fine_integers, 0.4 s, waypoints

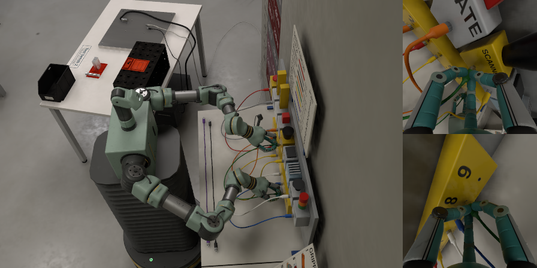R 648 -161 877, 78 -2 -63, -63 1 -78, 5, tips 0 -5 142, 13 5 145, -12 4 144. L 646 2 1041, 75 -1 -66, 66 0 75, 6, tips 0 7 143, 13 -6 145, -12 -3 145. Base. Camera 447 -1100 2553, -7 62 -78, 99 -2 -11
64807,-16125,87686,-16765,17146,-8162,530,0,-543,14198,1277,498,14481,-1218,396,14446,64597,236,104122,17205,17138,7691,648,0,705,14264,1272,-572,14534,-1227,-337,14489,0,0,0

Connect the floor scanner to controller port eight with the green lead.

65199,-16183,87371,-16746,17151,-8191,0,0,160,13711,-808,-450,13304,850,-438,13152,65073,371,103713,17185,17149,7719,0,0,-129,13796,-783,477,13253,843,481,13202,17,1,0
